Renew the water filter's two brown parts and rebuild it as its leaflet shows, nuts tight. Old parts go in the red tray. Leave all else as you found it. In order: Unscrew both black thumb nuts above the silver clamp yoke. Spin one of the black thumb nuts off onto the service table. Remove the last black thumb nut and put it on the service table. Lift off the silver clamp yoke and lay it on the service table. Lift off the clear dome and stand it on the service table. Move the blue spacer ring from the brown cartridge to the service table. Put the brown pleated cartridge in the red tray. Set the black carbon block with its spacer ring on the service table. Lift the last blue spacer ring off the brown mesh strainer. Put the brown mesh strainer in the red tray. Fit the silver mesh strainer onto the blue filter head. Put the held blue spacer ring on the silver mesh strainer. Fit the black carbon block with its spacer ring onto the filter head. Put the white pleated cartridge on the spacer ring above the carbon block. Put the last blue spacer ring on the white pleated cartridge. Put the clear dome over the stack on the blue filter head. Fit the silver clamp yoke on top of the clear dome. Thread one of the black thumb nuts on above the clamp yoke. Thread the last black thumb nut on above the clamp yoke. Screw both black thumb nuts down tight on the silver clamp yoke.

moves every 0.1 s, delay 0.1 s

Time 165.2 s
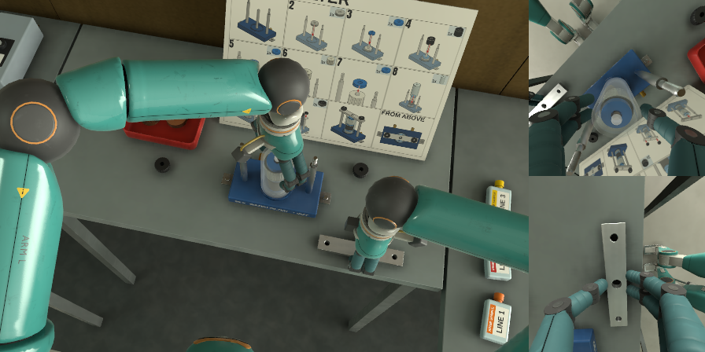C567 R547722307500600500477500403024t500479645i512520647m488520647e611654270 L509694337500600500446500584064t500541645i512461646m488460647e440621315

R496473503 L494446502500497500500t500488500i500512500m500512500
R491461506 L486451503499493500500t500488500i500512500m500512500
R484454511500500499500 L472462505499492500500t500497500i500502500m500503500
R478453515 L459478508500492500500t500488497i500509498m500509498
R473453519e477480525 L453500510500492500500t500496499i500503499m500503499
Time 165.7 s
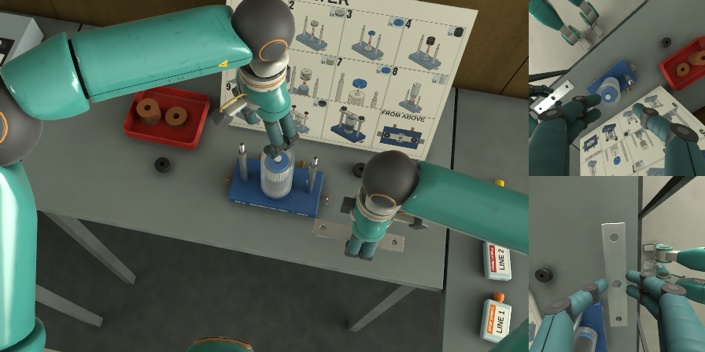C567 R542704310500600500477500403024t500479645i512520647m488520647e608647272 L500669339500600500439500579044t500531645i512470646m488470647e434611309

R471455520 L453519510500492500500t500488497i500510498m500510498
R468459521 L457532509500492501500t500503502i500499501m500499501e464507501
R465464523 L460537508500492501500e469508501
R461472526 L463541507500492500500t500506502
R459480528 L464543507500492500500
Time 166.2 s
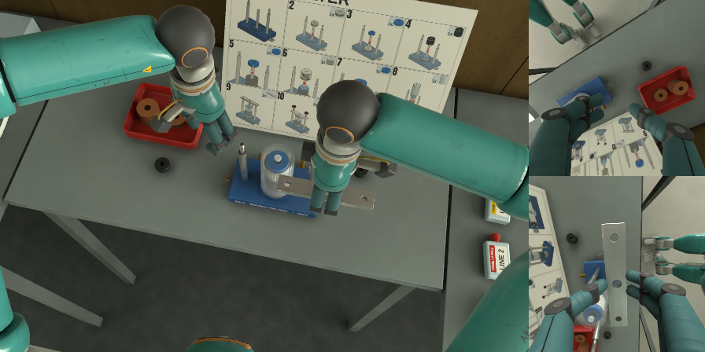C567 R525682321500600500477500403024t500479645i512520647m488520647e593638287 L477682344500600500428500569035t500526645i512474646m488474646e414612309

R463490525 L465543507500492500500
R470498519 L467542506500492500500
R482502512 L468542506500492500500
R491501506 L470539506500492500500
L477529504500492500500
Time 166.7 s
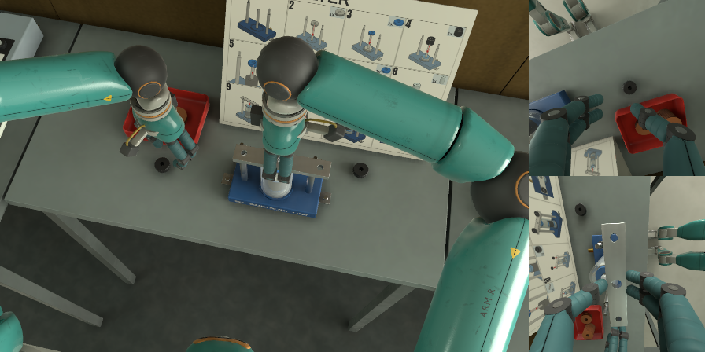C567 R509679332501600499477500403024t500479645i512520647m488520647e575636298 L459705348500600500418500557037t500528645i512474646m488473647e400621311

L485518503500492500500
L493509501
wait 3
R500500500
hold
hold
R499500508e497498501 L500504502
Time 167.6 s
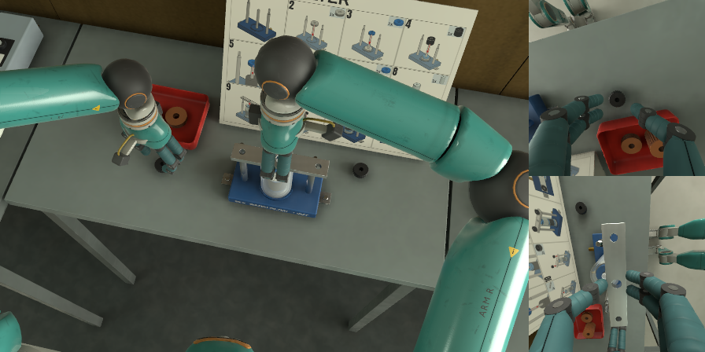C567 R509679332500600500477500403024t500479645i512520647m488520647e574636298 L454712349500600500413501550037t500528645i512474646m488473647e396625312

R498500515500499501500e494499502 L500510504501499501500e506501503
R498501516 L499517503e508503505
R499503511 L500519501t500496500i500504500m500504500
R500503506501500500500 L500515500t500492500i500507500m500508500
R500505502 L499510500t500496499i500502499m500503499
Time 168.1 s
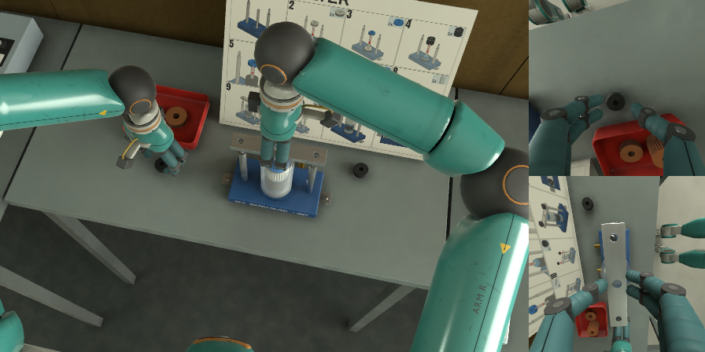C567 R508680338500600500478500402024t500479645i512520647m488520647e572636299 L454718350500600500413499549036t500527645i512474646m488474647e398626313

R500505500 L500505500t500498500i500502500m500502500
R500506499 Lt500495500i500504500m500505500
Lt500496501i500503501m500504501
R500501500 Lt500496500i500504500m500504500
Lt500498499i500501499m500501499
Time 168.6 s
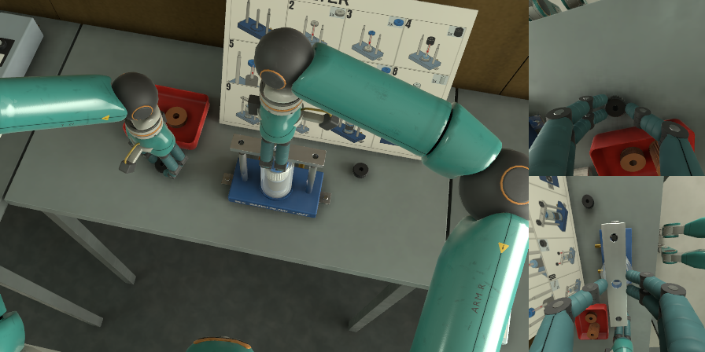C567 R508682338500600500478500402024t500479645i512520647m488520647e572638300 L454721350500600501413499549023t500520646i512480647m488480647e399628314

Lt500495497i500503498m500504498
Lt500493497i500504498m500505498
hold
Li500505499
hold
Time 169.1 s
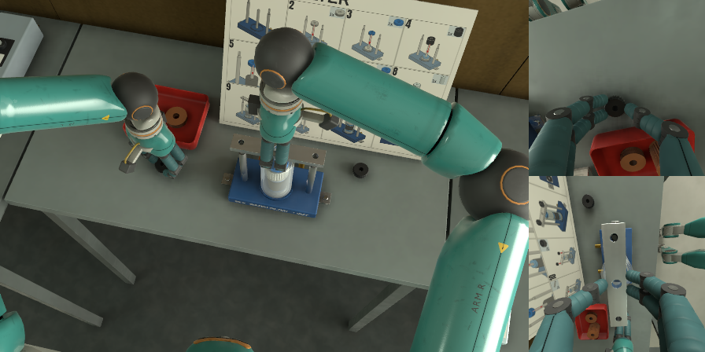C567 R508682338500600500478500402024t500479645i512520647m488520647e572638300 L454721350500600501413499549022t500519645i512480646m488481646e399628314

L500499500
L500494500
R500501500 L500487500
R500507500 L500474500500495500500
R500514500t500505499i500496499m500496499 L500461500500491500500
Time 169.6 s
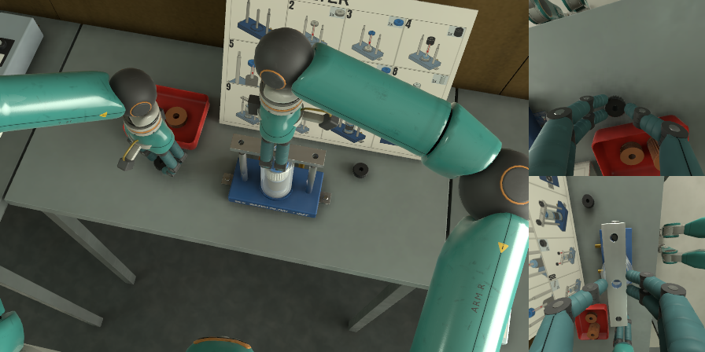C567 R508683338500600500478500402024t500479645i512520647m488520647e572638300 L454717350500600500413499549022t500519645i512480646m488481646e398627313

R500514499t500502500i500499500m500499500 L501451500500488500500
R500512499t500499500i500501500m500501500 L501447500500488500500
Rt500498500i500502500m500502500 L501445500500488500500
R500502500t500497500i500503500m500503500 L501445500499488500500e503479487
Rt500496500i500505500m500505500 L501447500499488500500e506479488
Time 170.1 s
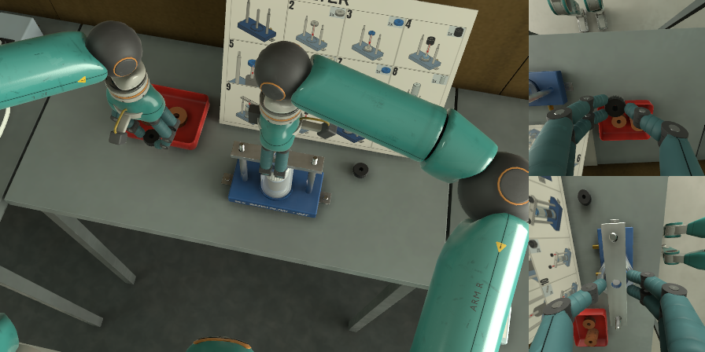C567 R508688338500600500478500402028t500477646i512521647m488521647e573641300 L454690350500600501404500529022t500519645i512480646m488481646e396617307

Ri500506500m500506500 L502451500500488500500e505483490
Ri500506500 L502462500500488500500e503491495
Ri500505500m500504500 L500476500500489501500e501499499
L500489500500493501500
Rt500499500m500502500
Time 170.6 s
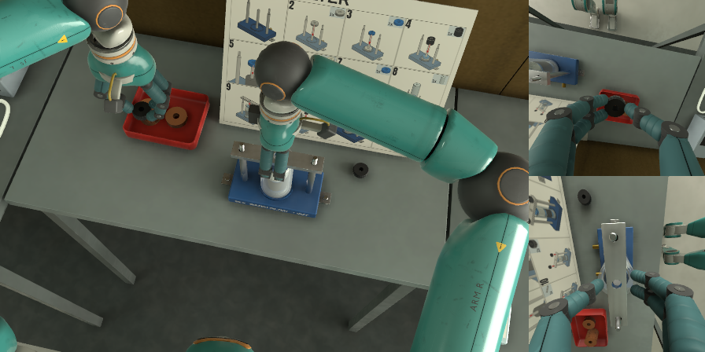C567 R508689338500600500478500402037t500473646i512527646m488527647e573641300 L454670350499600500400499508022t500519645i512480646m488481646e397610303

hold
Ri500501500
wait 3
Ri500500501 L499501501
Rm500501500
Ri500499500m500500501
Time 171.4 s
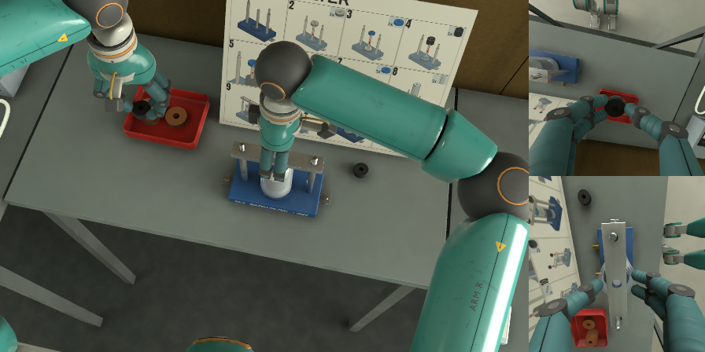C567 R508689338500600500478500402038t500472646i512528646m488527646e573641300 L454670350499600500400499507022t500519645i512480646m488481646e397611303

Rm500499500
hold
R500497500 L504500499
R500489501m500499500 L510500498
R506479502500501500500 L521500495
R516469504500503500500 L534499493
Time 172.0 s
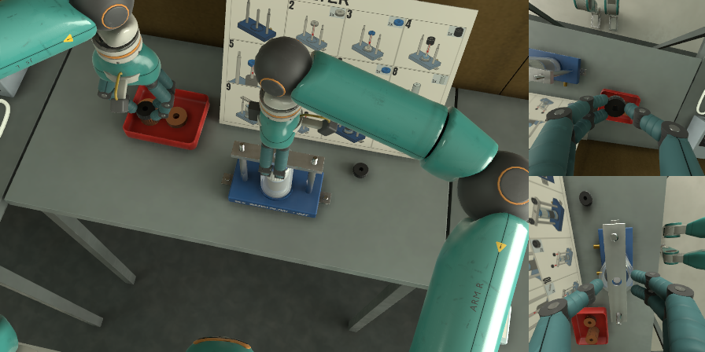C567 R509685338500600500478500402038t500472646i512527646m488527647e573640300 L457670349499600500400499507022t500519645i512480646m488481646e399610303

R530469507500505500500e514485489 L544500491
R541478509500506500500e520488486 L548500490
R546495510500506500500 L549500489500500499500
R545515510500506500500 L548501489
R540527509500505500500 L542499491
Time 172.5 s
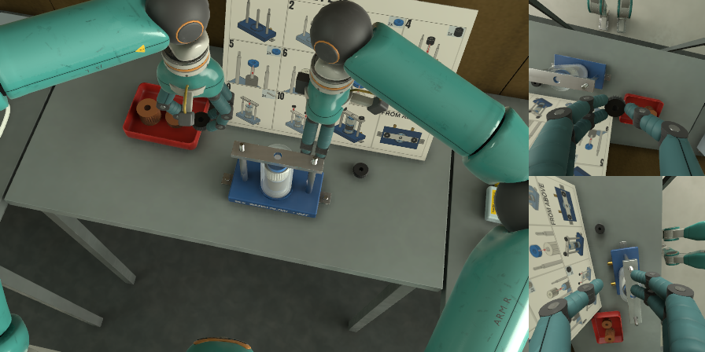C567 R527676342499600500469500405038t500472646i512527646m488527647e581635295 L481670343499600500400499507022t500519645i512480646m488481646e415608307

R534538507500505499500 L533500493
R528543506500506499500 L521500496
R523546505500506500500e517519492 L511500498
R521547505500505500500e514517493 L504500499
R520545505500505500500
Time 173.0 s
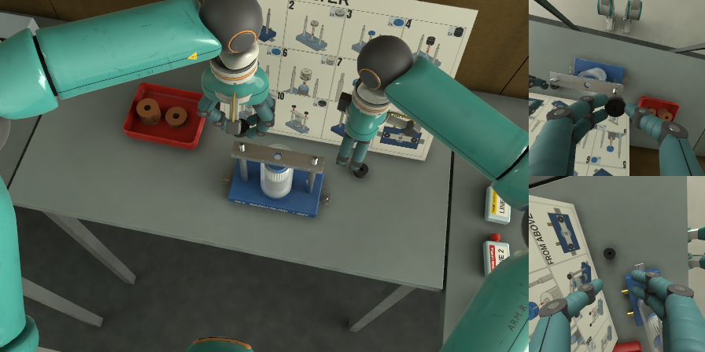C567 R544698345500600500459500409038t500472646i512527646m488527647e593645290 L494669341500600500400500507022t500519645i512480646m488481646e427608308

R517538503500505500500
R512526502501506500500
R506515501 L500500500
R502506500500502500500
hold
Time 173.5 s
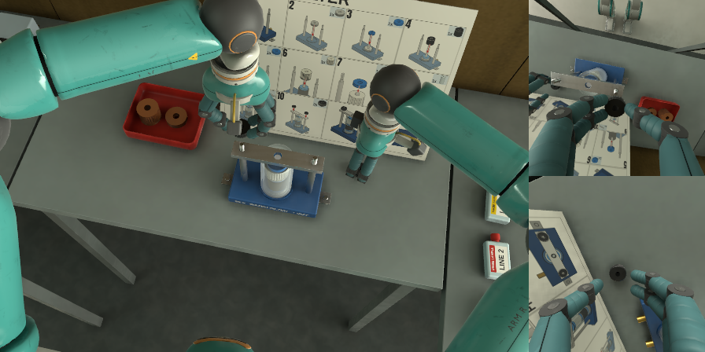C567 R550713347500600501452500412038t500472646i512527646m488527647e597653287 L494670340500600500400500507022t500519645i512480646m488481646e427608308

hold
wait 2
R499504500 L500507500
R499510500 L500515500
R500516500 L499522500
R500518501t500505500i500496500m500496500 L499524500
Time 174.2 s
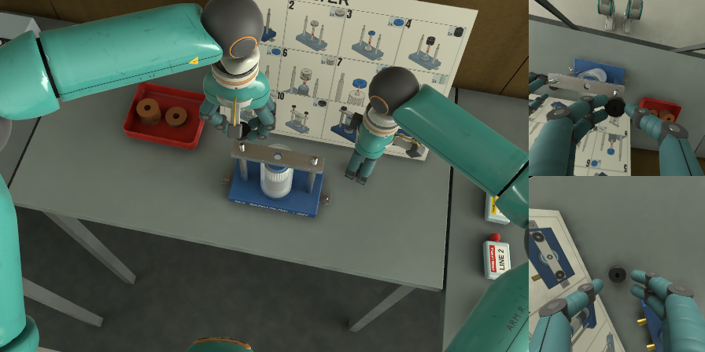C567 R550715347500600500452500413038t500472646i512527646m488527647e597654288 L494673340500600500400500507022t500519645i512480646m488481646e427609308

R499516500t500506500i500489500m500489500 L500519500
R500510500t500506500m500495500 L500512500
R500505500t500506500i500495500m500495500 Le501498499
Rt500502499i500500499 L500501500
Rt500505498i500498499m500496499
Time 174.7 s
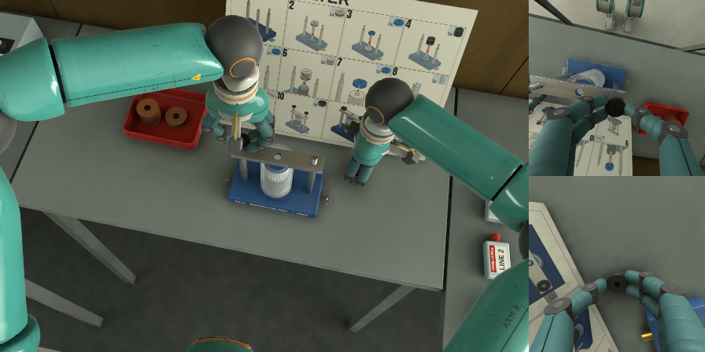C567 R550721347500600500451500413024t500478646i512519647m488520647e597657288 L493681340500600500400500507022t500519645i512480646m488481646e427611310

Rt500506497i500495498m500495498
Rt500504498i500496499m500497498
Rt500504499i500496499m500497499
hold
hold
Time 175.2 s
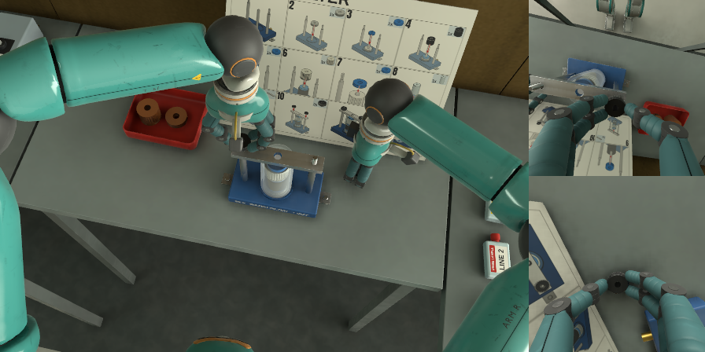C567 R550721347500600500452500413022t500479645i512519646m488519646e597657288 L494681340500600500400500507022t500519645i512480646m488481646e427611310

hold
R500494500t500507498i500495499m500495499 L500502500t500492498i500507498m500508498
R500486500500499500500t500514495i500489497m500489497 L500503500t500482493i500514495m500515494
R501472498500493500500t500521491i500483494m500483494 L500503500t500473486i500522491m500523490
R504460496500486500500t500522490i500483493m500483493e503479494 L500503500t500473486
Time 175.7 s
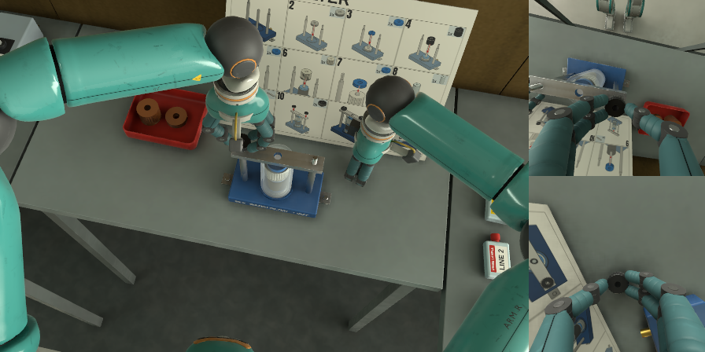C567 R550719347500600500452500412021t500480645i512519646m488518646e597656288 L494682340500600500400500507021t500519645i512481646m488481646e427611310

R506450493500482500500t500521491i500483494m500484494 L500505500t500474487m500521491
R508447490500482500500t500520492i500484494 L500506500501504500500t500475488
R509447489500482500500 L500505500500523500500i500521492
R509446489500482499500m500485494 L500501501500543500500
R509447489499482499500 L500501502499554500500
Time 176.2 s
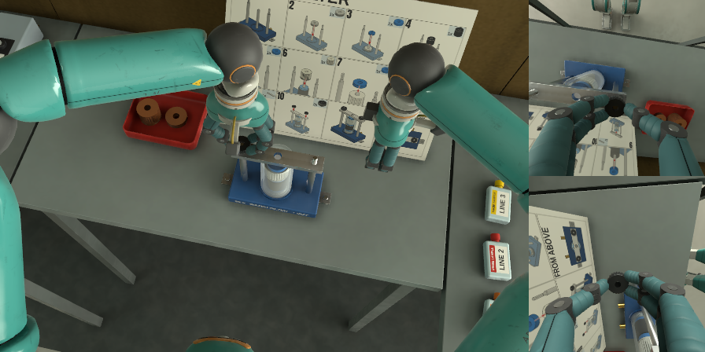C567 R553693343500600501480501402020t500481645i512518646m488517646e599645283 L494684341500600500402500521019t500518645i512481646m488482646e427612311

R508451490499482500500t500522490i500482493m500483493e498479494 L501501501500556500500
R507462493500482500500t500521491i500483494m500484494 L501501501500556500500
R505475495500483500500t500519493i500485495m500485495 L501501501500556501500
R502488498500490500500 L501502501500555501500e500510506
Rt500518493 L501502500500556500500
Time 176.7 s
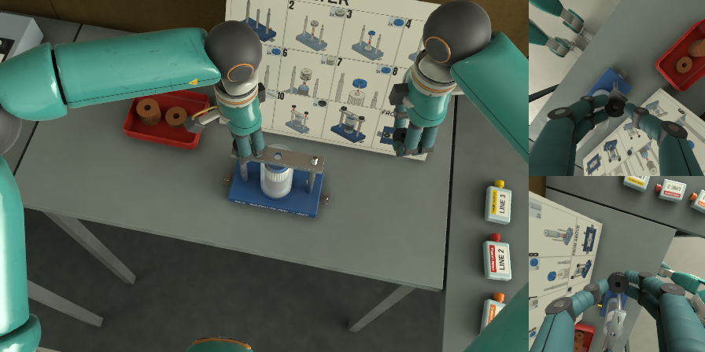C567 R557671338500600501514501401020t500481645i512518646m488517646e599636280 L494683341500600500465500594019t500518644i512481646m488482646e424620315

L501501500500556500500
R500501500t500517493i500486495m500486495 L501502500499555500500
Rt500516493m500487495 L501502500500555501500
Rt500515494i500487495 L500502499500556500500e498509504
L500502499500556500500
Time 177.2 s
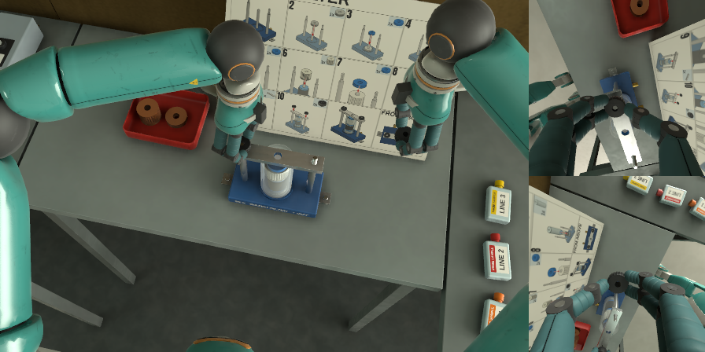C567 R557670337500600501516501401020t500481645i512518646m488517647e599636280 L494683341500600500562500579019t500518644i512481646m488482646e423625318

L500502499499556500500
L500502499499556500500
L500502499500555500500
L500502499500555500500e501507503
L500502499500556500500
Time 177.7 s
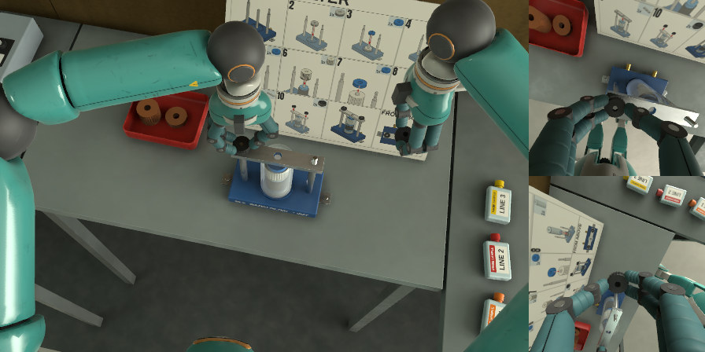C567 R557670337500600501516501401020t500481645i512518646m488517646e599636280 L494684341500600500599500488019t500518644i512481646m488482646e423631320

L500502500499556500500
L500502500499555500500
L500502500500555500500e500507503
L500502500500556500500
L500502500499556500500
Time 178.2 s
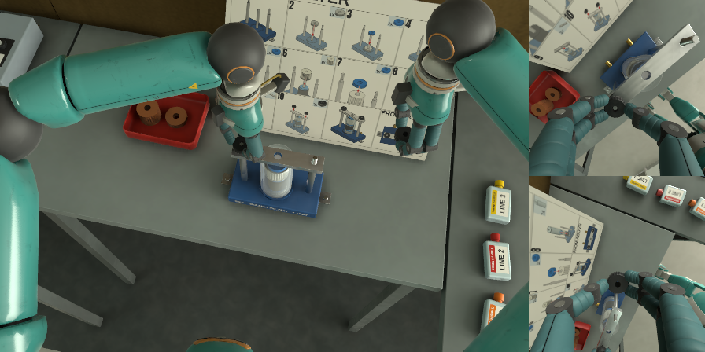C567 R557670337500600501516501401020t500481645i512518646m488517646e599636280 L494684340500600500542500409019t500518644i512481646m488482646e423635322

L500502500499556500500
L500502500499556500500
L500502500499556500500t500481492i500515494m500516494e500504501
L501502500499556500500t500493498i500505499m500506499
L501502500500552500500t500501500i500499500m500499500
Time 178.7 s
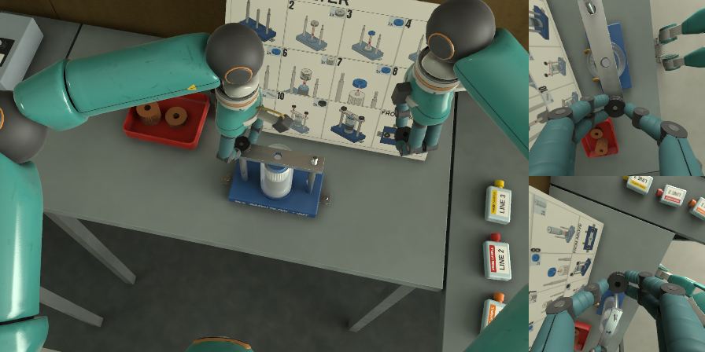C567 R557670337500600501516501401020t500481645i512518646m488517646e599636280 L493683340500600500444500417019t500518645i512481646m488482646e423638323

L501502500500533500500t500502500i500498500m500498500
Lt500502500i500497500m500497500
L501502499499502500500t500503500i500496500m500496500
Li500498500
L500500500500500500500
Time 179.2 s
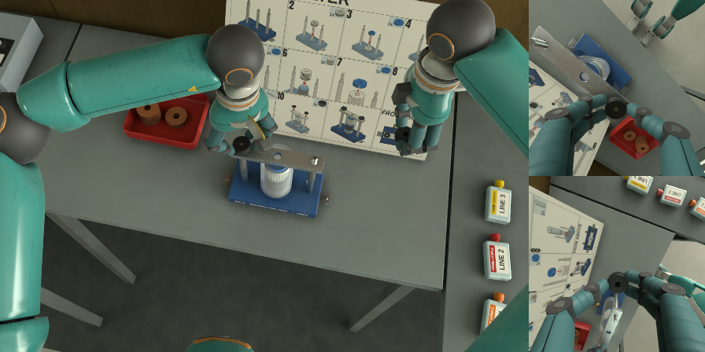C567 R557670337500600501516501401020t500481645i512518646m488517646e599635280 L494684340500600500411500454027t500522645i512478646m488478646e423640324

Lt500502500i500499500
Lt500502500m500499500
L499499501t500502500i500498500
hold
L500499500t500501500m500499500
Li500499501
hold
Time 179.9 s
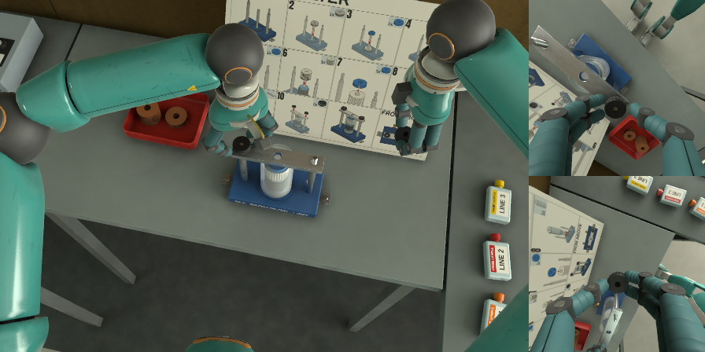C567 R557670337500600501516501401020t500481645i512518646m488517646e599635280 L493684341500600500411500454033t500526645i512475646m488476646e423640323

hold
R492500500500494500500 L499500500499500493500
R483500499500488500500 L499501500497496488500
R467500498500485500500 L498500501496478490500
R456500497500486500500 L500499500494459495500
R450500496500486500500 L500499500492450497500
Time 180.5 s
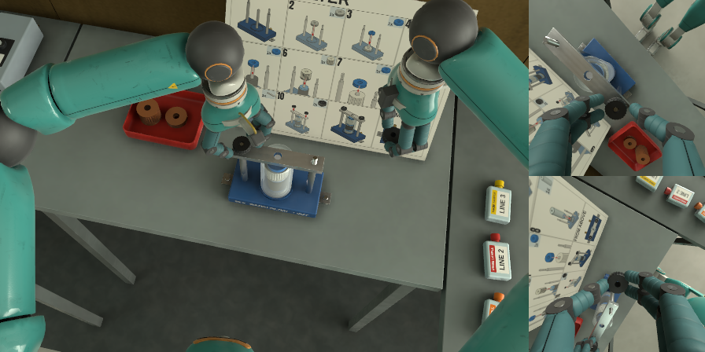C567 R550670337500600501530501405020t500481645i512518646m488517646e596636283 L493684341512599498418508443034t500526645i512474647m488475646e417642324

R449500495500486500500e472495520 L500500500491448498500e491494497
R456500496500486500500 L500499500491448498500
R467500497500486500500 L500498500490448499500
R481499498500486501500 L500498500489448499500
R491500499499487501500 L500499501489449499500
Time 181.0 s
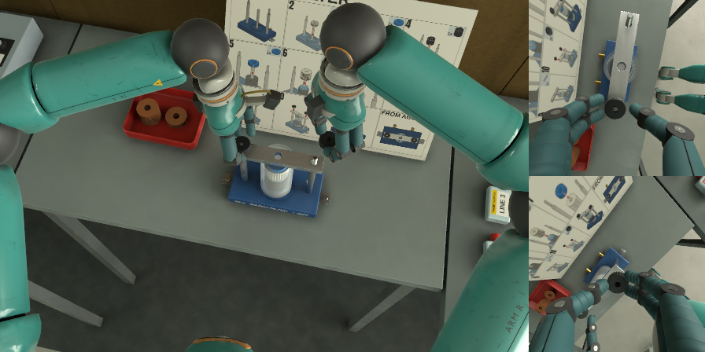C567 R526670335500600501554500416020t500481645i512518646m488517646e584634293 L494683340519598495499495400034t500526645i512474647m488475646e413640322

R497500500499492500500 L501499500488449499500e492492496
R499500500500497500500 L501499500487448499500
R500500500 L500499501487448500500
L500500501487449502500
L500499501487449503500
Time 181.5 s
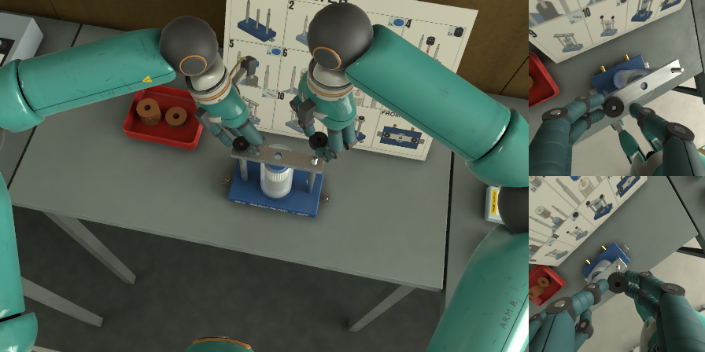C567 R523670335500600500564500423020t500481645i512518646m488517646e582635294 L494683341525597494579476444034t500526645i512474647m488475646e409637321

L500499501487449503500e500489496
L500500501487449503500
L499500501487449503500
L499500501487449503500
L499500500487449503500e499488495
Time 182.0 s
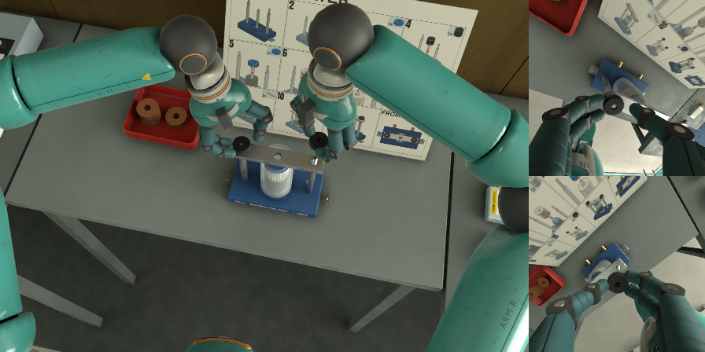C567 R523670335500600500564500423020t500481645i512518646m488517646e582635294 L494682341526596494591478536034t500526645i512474647m488475646e410632319

L500500500487449503500
L500499500487449503500
L499501501487449503500
L499499501487449503500e502487494
L499500500487449503500
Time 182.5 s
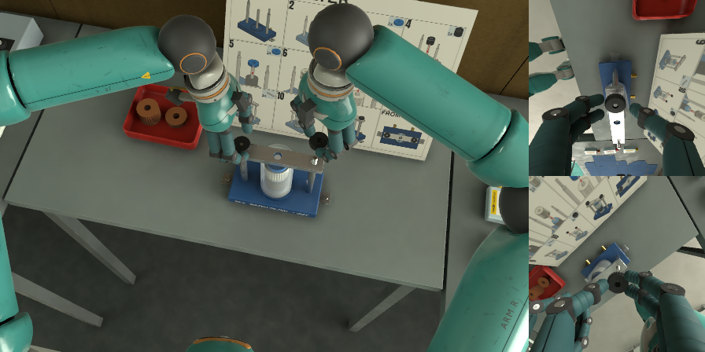C567 R524670335500600500564500423020t500481645i512518646m488517646e582635294 L494682341525597494523500597034t500526645i512474647m488475646e410627317

L499500499487449503500
L500499500487449502500
L499500500487448503500
L500500500487448503500
L500500499488452503500e505486493
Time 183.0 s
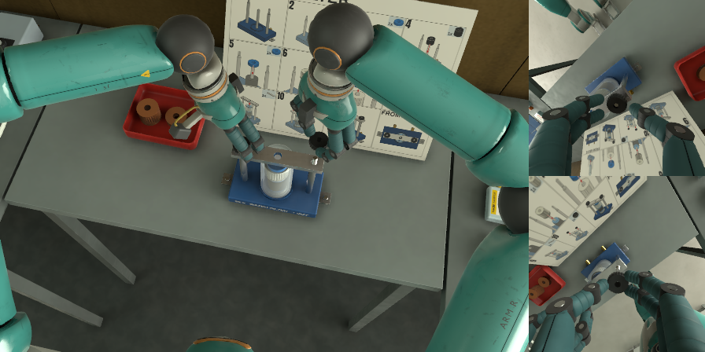C567 R523670335500600500564500423020t500481645i512518646m488517646e582635294 L493682341525597495435521573034t500526645i512474647m488475646e411620314

L500500500492470501500
L499499500497489500500
hold
L500500500
hold
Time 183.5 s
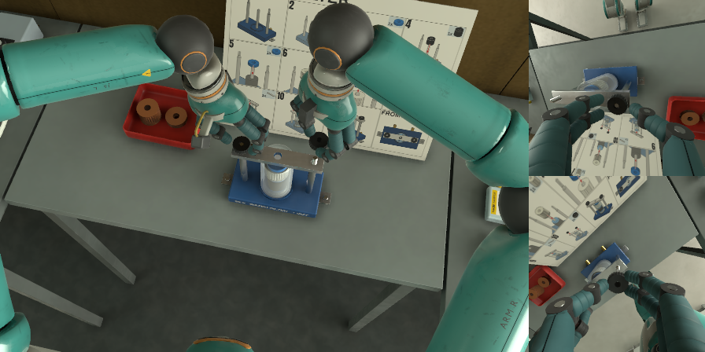C567 R523670335500600500564500423020t500481645i512518646m488517646e582635294 L493682341525597494409526533034t500526645i512474647m488475646e412617312

hold
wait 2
L501501500
hold
L500500500
hold
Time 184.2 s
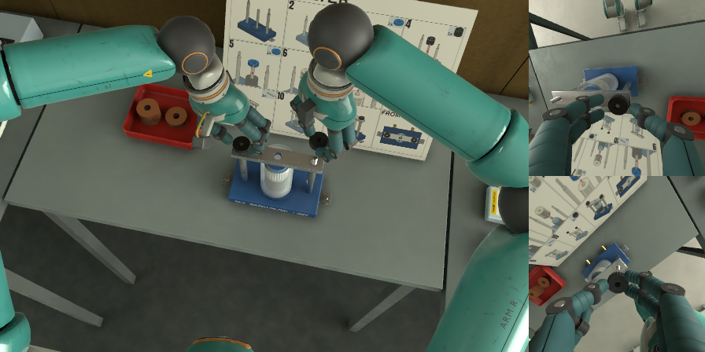C567 R524670335500600500564500423020t500481645i512518646m488517646e582635294 L494683341525597494409526534034t500526645i512474647m488475646e412617312

R500504500
R500511500
R501519499
R501524499e505508500
R500523500
R499515500500499500500
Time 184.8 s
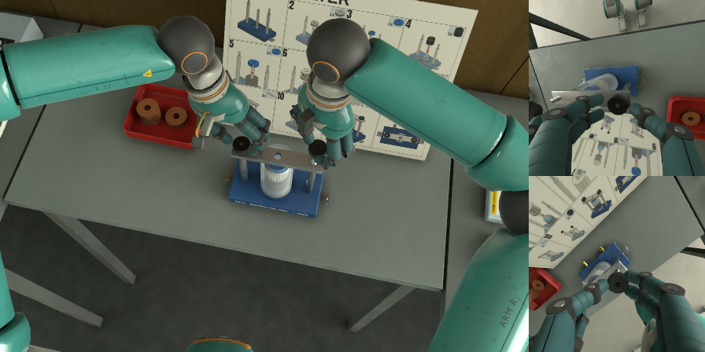C567 R524677335500600500564500423020t500481645i512518646m488517646e584638294 L494683341525597494409526534034t500526645i512474647m488475646e412617312

R500508500
hold
hold
hold
R500501500t500514495i500488496
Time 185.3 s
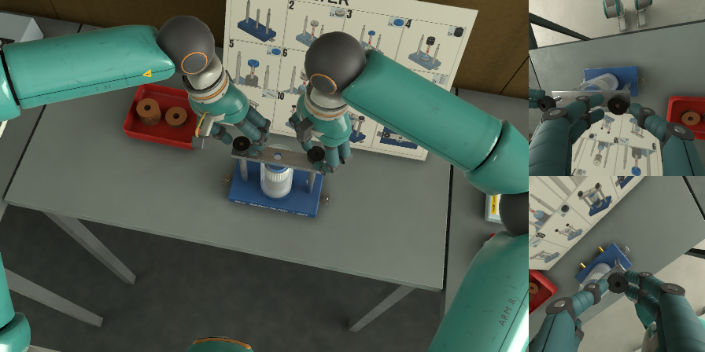C567 R524681335500600500564500423020t500481645i512518646m488517646e584640294 L494683341525597494409526534034t500526645i512474647m488475646e412617312

R500503500t500513495m500488495
R500504500
R500504500i500489496
R500505500m500489496
R500505500500504500500
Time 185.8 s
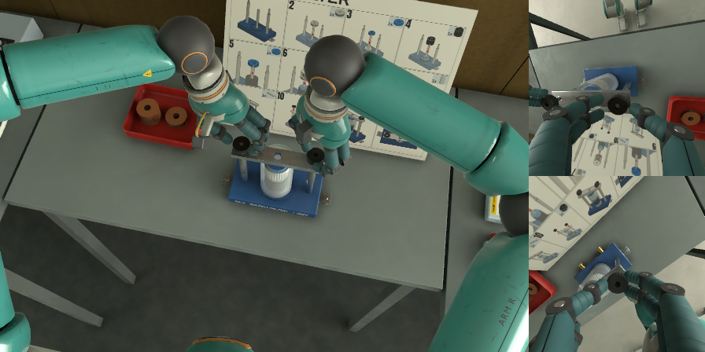C567 R524683335500600500564500423020t500480645i512518646m488517646e585641294 L494683341525597494409526534034t500526645i512474647m488475646e412617312

R500504500500523500500
R501501500500544500500
R501501500500554500500t500516494i500487496m500487495e501492497
R501501500500556500500t500515494i500489496m500488495
R501501500500556500500i500488496m500487495
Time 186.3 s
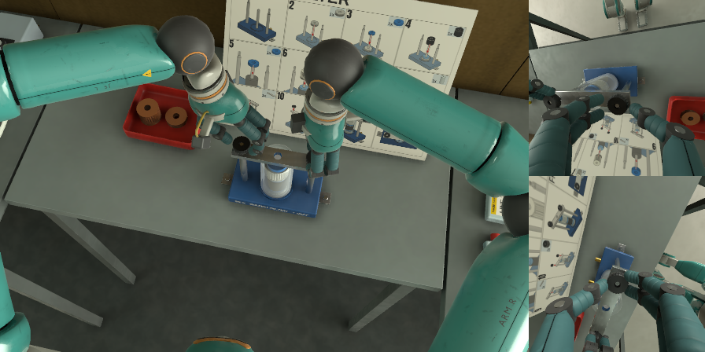C567 R524684335500600500507500400020t500480645i512518646m488517646e585640294 L494683341525597494409526534034t500526645i512474647m488475646e412617312

R501501500499557500500t500514495i500489496m500488496e500492498
R501501500499556500500t500517494i500487496m500487495
R501501499500556500500t500519492i500485495m500485494
R501501499500556500500t500517493i500486495m500486494e500493497
R501501499500556500500t500519492i500486495m500485494
